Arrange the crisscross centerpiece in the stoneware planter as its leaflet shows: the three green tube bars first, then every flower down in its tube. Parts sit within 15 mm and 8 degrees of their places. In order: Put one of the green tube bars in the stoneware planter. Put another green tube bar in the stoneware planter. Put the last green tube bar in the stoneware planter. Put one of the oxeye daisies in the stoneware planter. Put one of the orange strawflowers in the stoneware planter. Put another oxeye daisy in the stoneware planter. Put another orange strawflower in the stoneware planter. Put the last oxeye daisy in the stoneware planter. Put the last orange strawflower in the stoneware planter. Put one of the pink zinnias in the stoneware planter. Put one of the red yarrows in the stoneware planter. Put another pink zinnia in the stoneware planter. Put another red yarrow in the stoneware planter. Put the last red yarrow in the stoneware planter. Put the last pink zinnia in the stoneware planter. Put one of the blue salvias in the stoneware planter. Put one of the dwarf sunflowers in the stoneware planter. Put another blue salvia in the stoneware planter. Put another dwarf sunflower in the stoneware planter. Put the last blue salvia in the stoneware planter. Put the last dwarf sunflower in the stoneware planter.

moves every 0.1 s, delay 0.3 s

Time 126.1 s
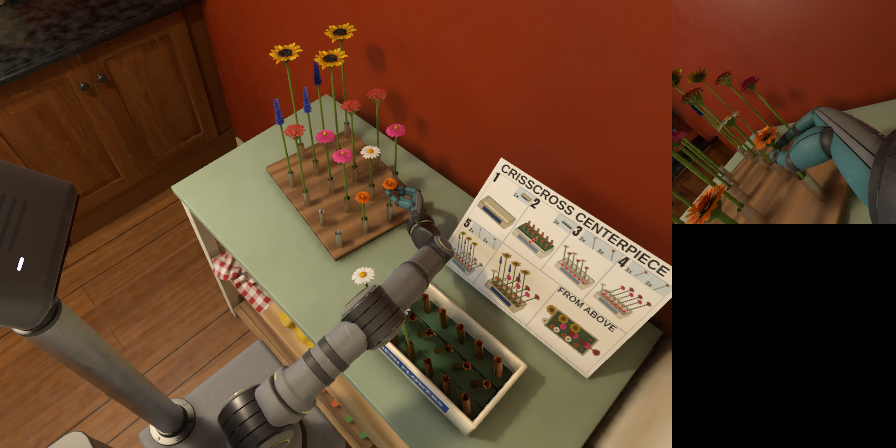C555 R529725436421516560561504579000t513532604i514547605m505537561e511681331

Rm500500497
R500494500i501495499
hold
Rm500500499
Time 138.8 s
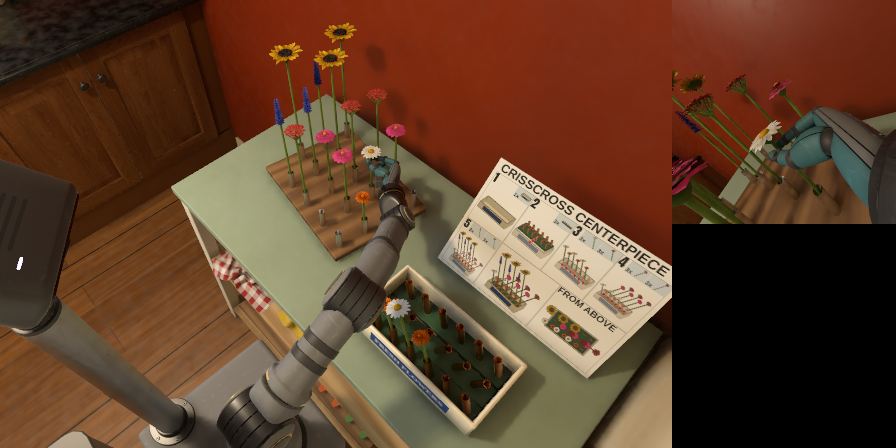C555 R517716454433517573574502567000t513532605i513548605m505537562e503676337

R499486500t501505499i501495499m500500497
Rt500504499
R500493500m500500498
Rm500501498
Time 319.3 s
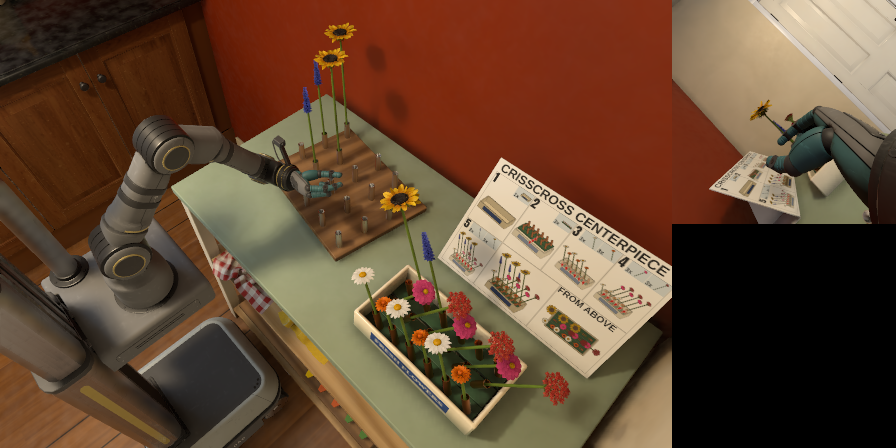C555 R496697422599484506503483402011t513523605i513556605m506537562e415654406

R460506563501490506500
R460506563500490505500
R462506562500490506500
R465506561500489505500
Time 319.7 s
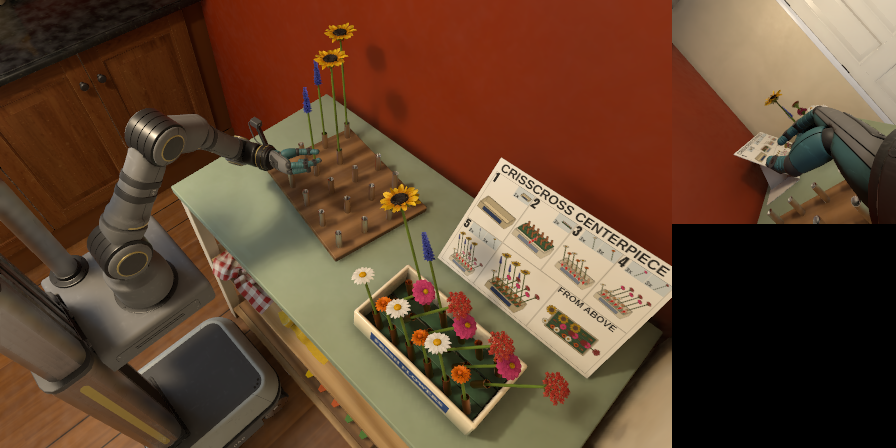C555 R481700445598491520518484403011t513523605i513556605m506537562e411654411

R472504554501489506500
R482503543501490505500
R492502529500492504500
R498501515500495502500
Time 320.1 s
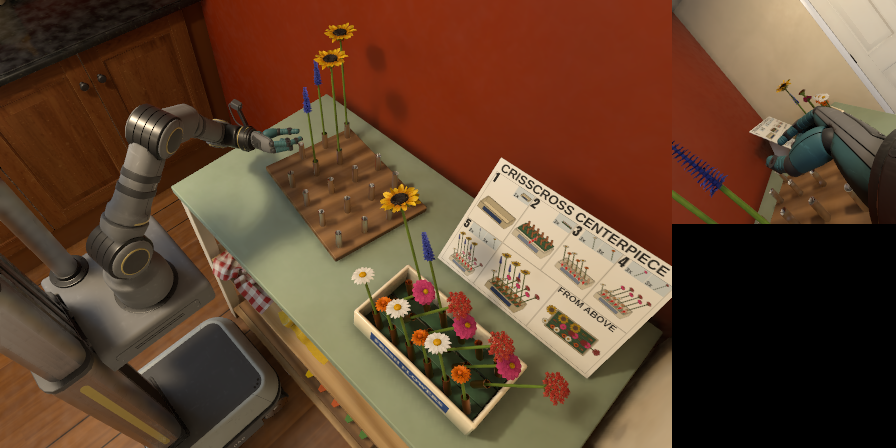C555 R469702465595497530529485406011t513523605i513556605m506537562e408656418

R500500506
hold
hold
hold
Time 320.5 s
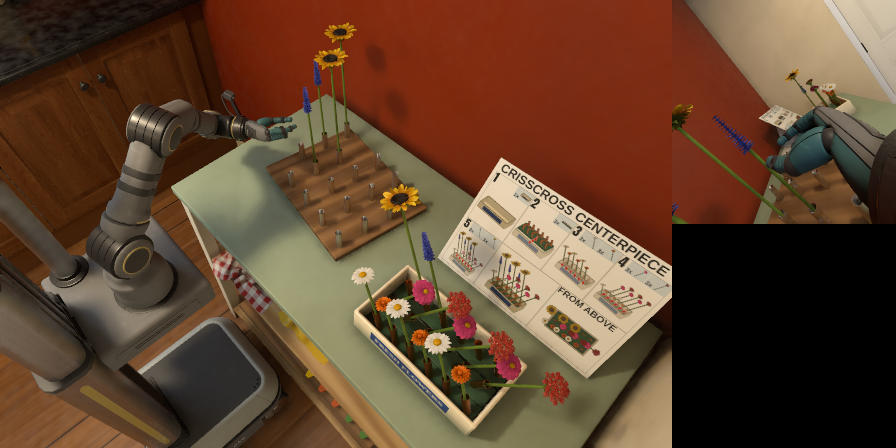C555 R466703474593501538537487408011t513523605i513556605m506537562e406658421

hold
hold
R501500498
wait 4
R508499502
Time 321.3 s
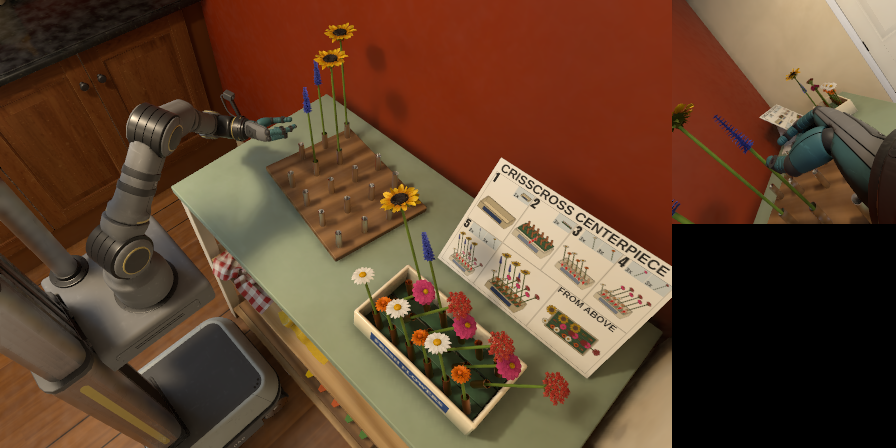C555 R466703474592501538538487408011t513523605i513556605m506537562e406658421

R516499505
R522499508
R524499509
R522499509
R520499508
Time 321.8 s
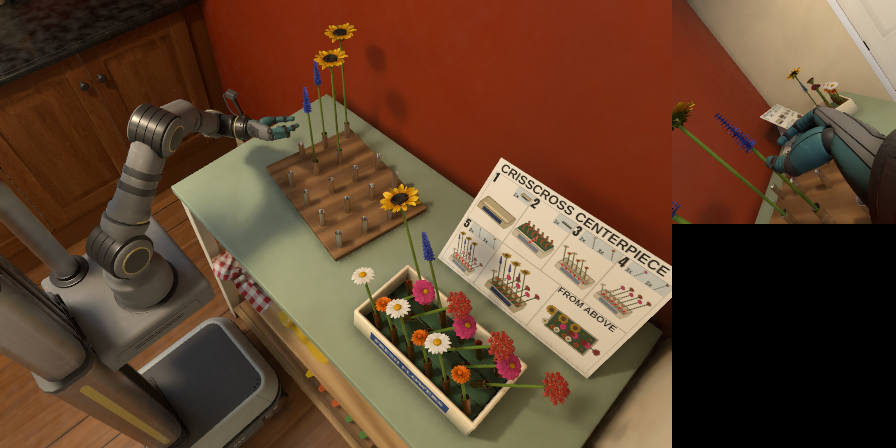C555 R467702475592501538538487408011t513523605i513556605m506537562e407659421

R514499505
hold
hold
Rt500504500i500497500
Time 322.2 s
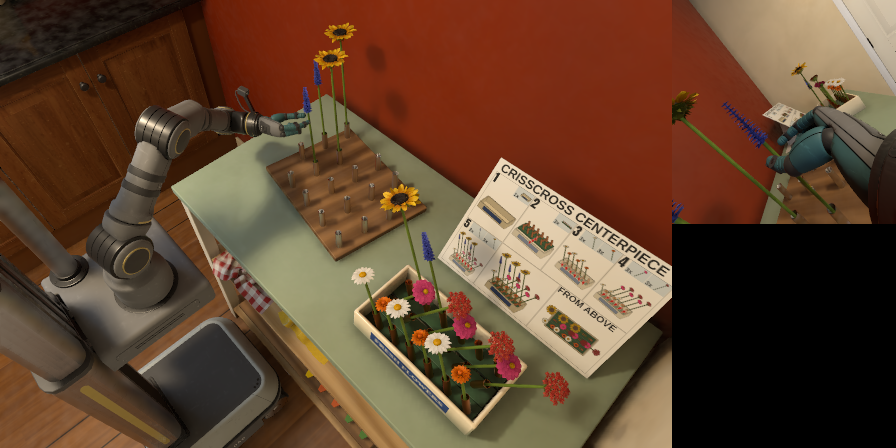C555 R475702478593501538538487408011t513523605i513556605m506537562e409661423

R501500500t500506500i500495500
Rt500506500i500495500
Rt500505500i501494500
Rt500501499i500498499
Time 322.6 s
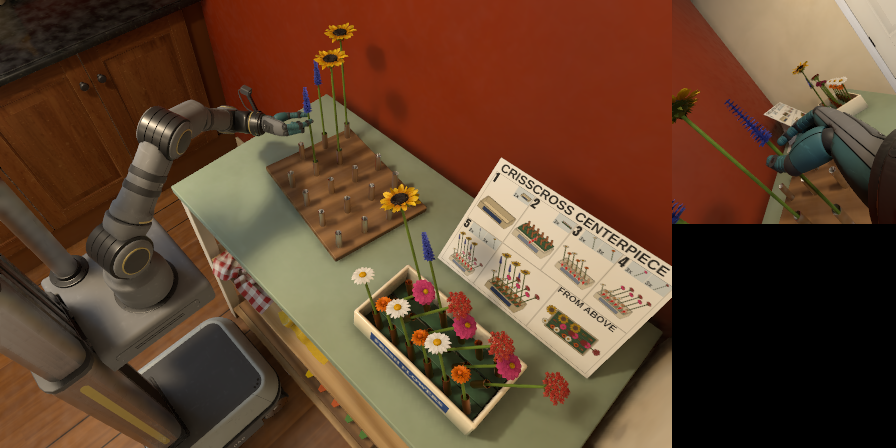C555 R476702479592501538538487408009t513524605i513554606m506537562e410662423

Rt500505499i501495499m500500499
Rt500502500i500498500m500500501
Rt500502500i500498500m499500500
R500499499t500502499i500497499m500500498
R500495500t500504499i501495499
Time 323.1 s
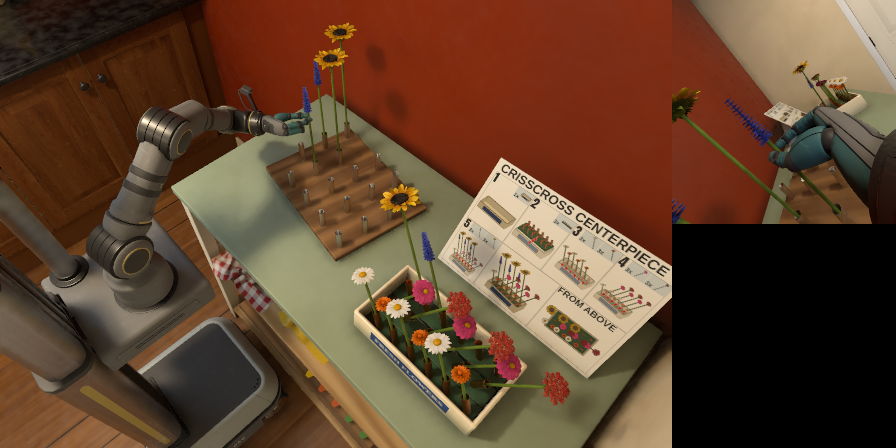C555 R476702479592501538538487408000t513530604i513548605m506537562e410662423

R500491500m500500497
R500487501
R500487501t500504499m500500498
R500490500
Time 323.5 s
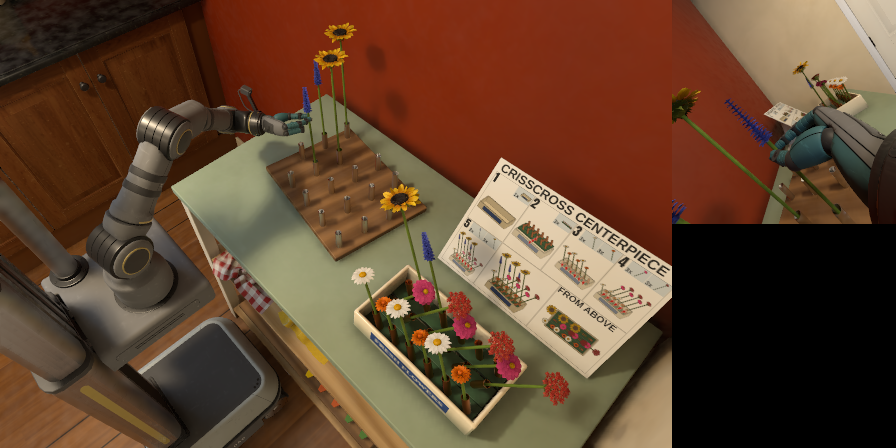C555 R476702479592501538538487408000t513531604i513547605m505537560e410662423

R500494500
hold
hold
hold
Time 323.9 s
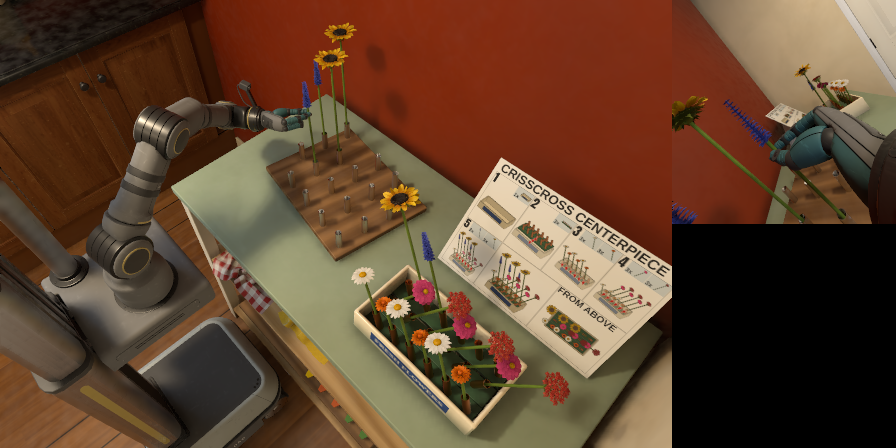C555 R476698479592501538538487408000t513531604i514547606m505537558e409661422

R501504499e504503499
R501507499
R502511498
R502511498t500503499i500497499
R501508498t500501500i500499500
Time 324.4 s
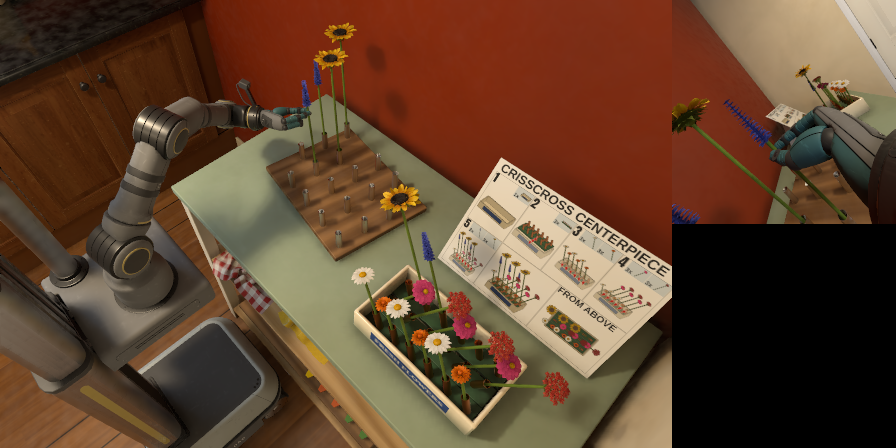C555 R476698479592501538538487408000t513531604i514547606m505537558e409660422

Rt500499500i500501500
Rt500499500i500501500
Rt500498500i500502500
Rt500497500i500503500
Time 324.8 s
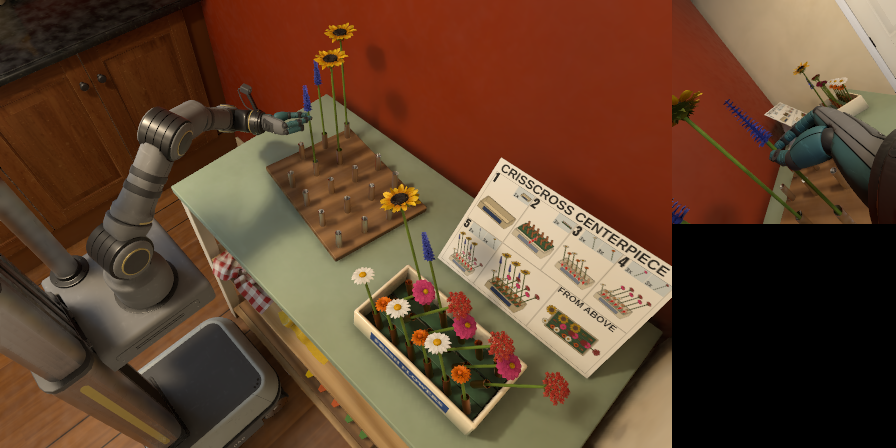C555 R476702479592501538538487408000t513531605i513547606m505537558e410662422

Rt500494500i499506500m500500501
Rt500494500i499507500m500500502
Rt500495500
Rm500500502
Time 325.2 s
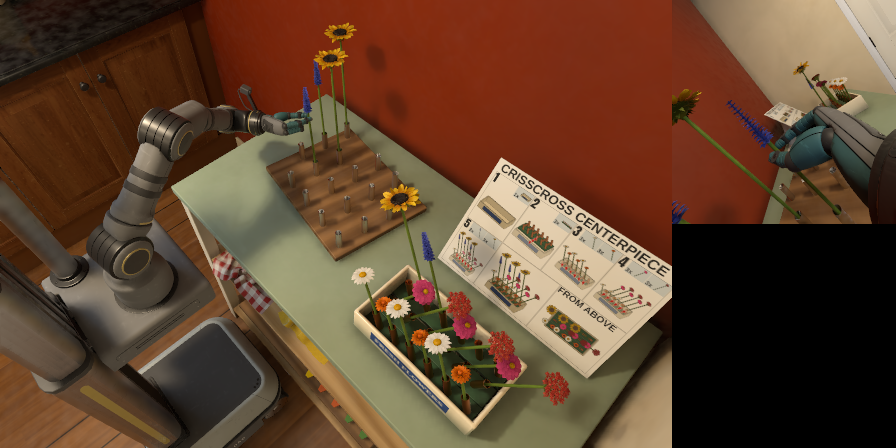C555 R476702479592501538538487408002t513528605i514550606m505537558e410662422

Rm500500502
hold
R500500499m500500502
R495500497
R488501494
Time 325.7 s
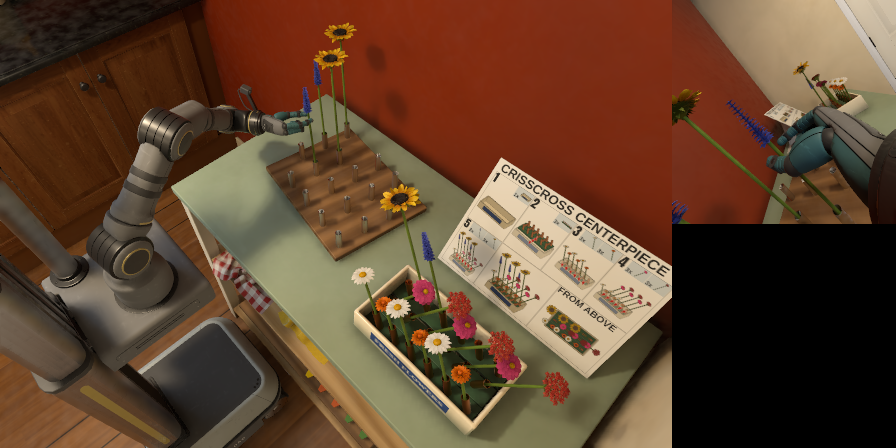C555 R476702479592501538538487408011t513523605i513556606m505537561e410662422

R481501491
R477502490
R477501490
R479501491
R486501493
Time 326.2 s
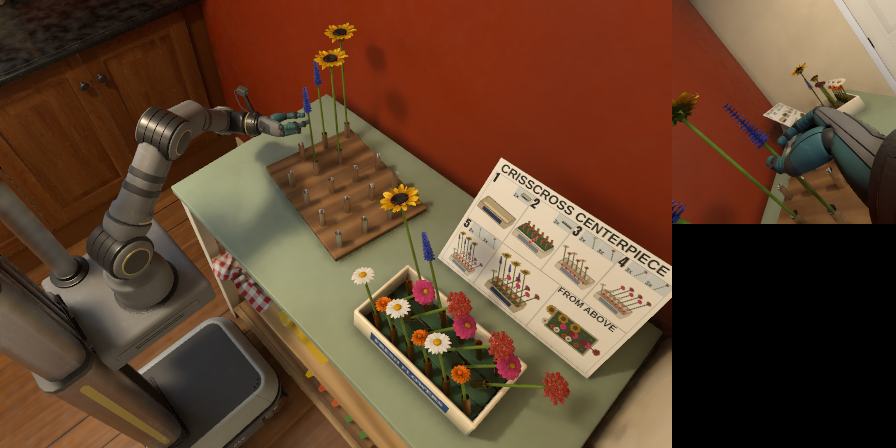C555 R473702477592501538538487408011t513523605i513556606m506537562e409661422

hold
R498500498
hold
hold
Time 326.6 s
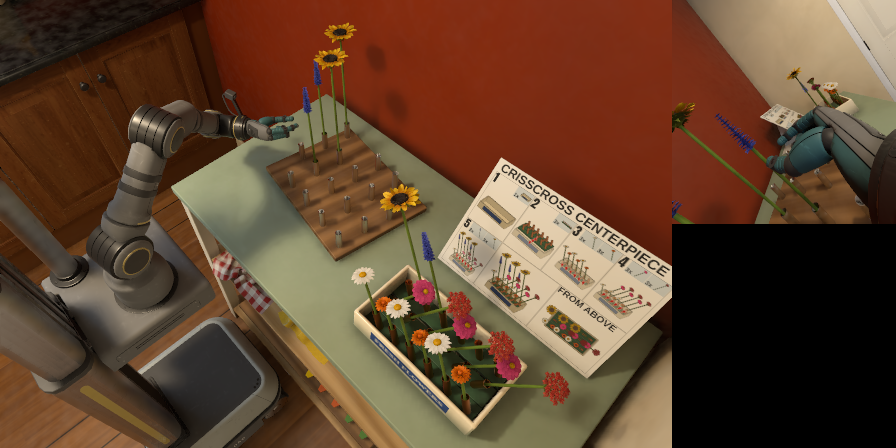C555 R466702475592501538538487408011t513523605i513556606m506537562e407659420

R508499503
R516499506
R523499508
R525500509
R524499509
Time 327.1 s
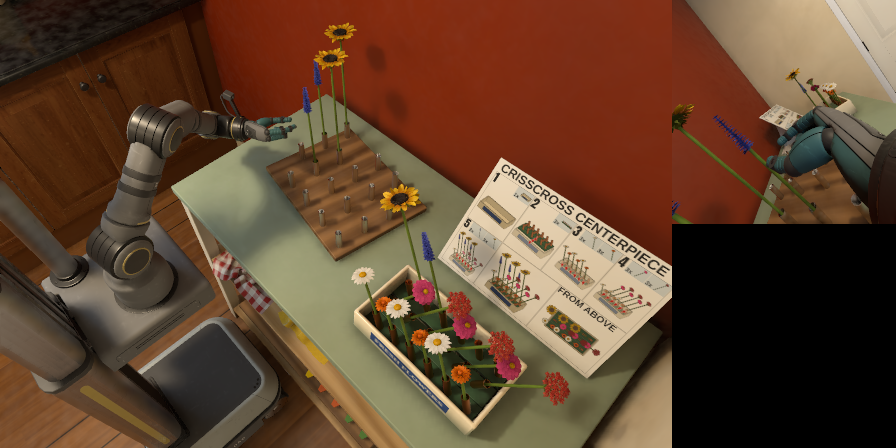C555 R466702474592501538538487408011t513523605i513556606m506537562e407658420

R521499508
R515499505
hold
hold
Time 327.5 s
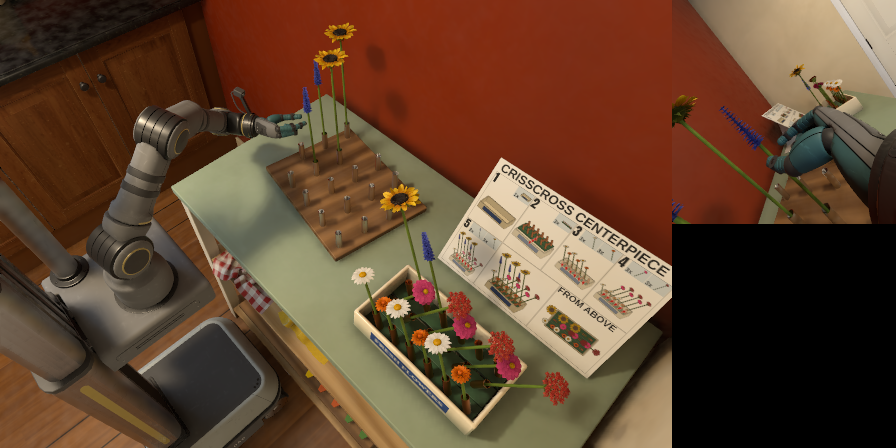C555 R473702477593501538538487408011t513523605i513556606m506537562e409661422

Rt500503500i500495500
Rt500505500i500493500
Rt500505500i501493500
Rt500505500i501494500
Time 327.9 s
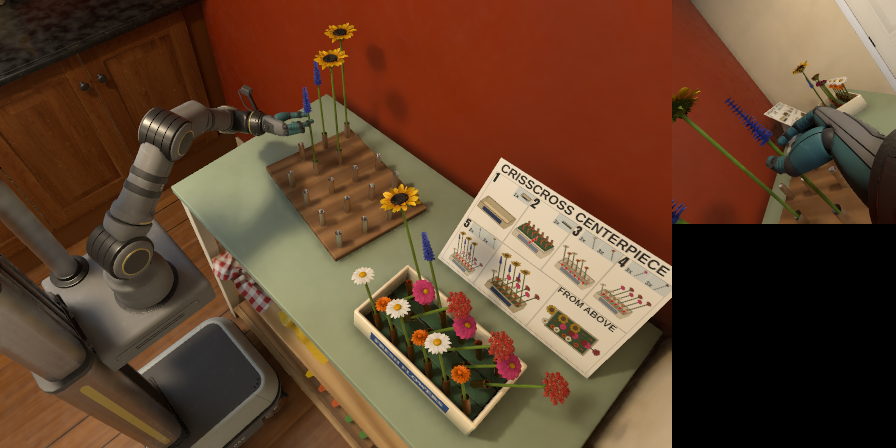C555 R476702479592501538538487408011t513523605i513556606m506537562e410663423

Rt500505500
Rt500501500i500497499
R501499500t500504499i501493498m500500498
R500495500m500500497
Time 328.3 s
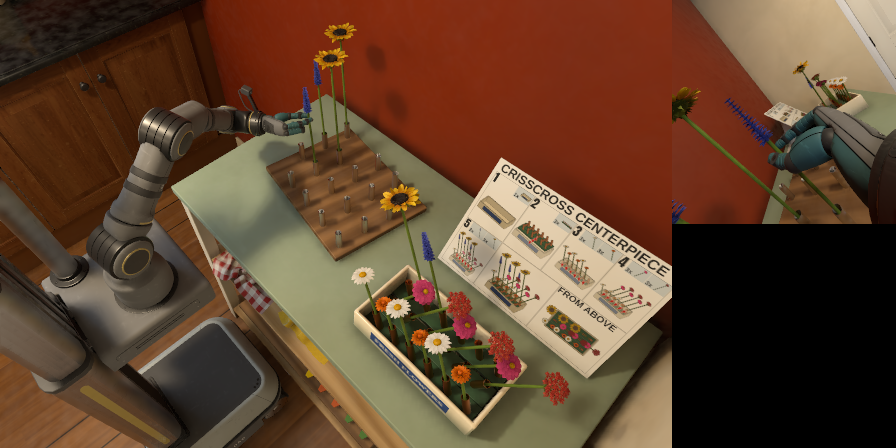C555 R476702479592501538538487408002t513528605i513549606m506537562e410662423

R500491501
R499487501m500500497
R499487501
R499490501t502503499
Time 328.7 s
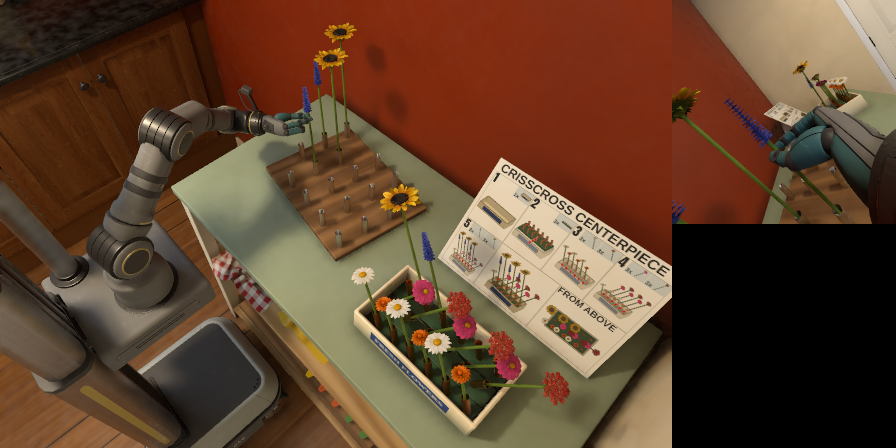C555 R477702479592501538538487408000t513530604i514546606m506537561e410662422

hold
hold
hold
hold
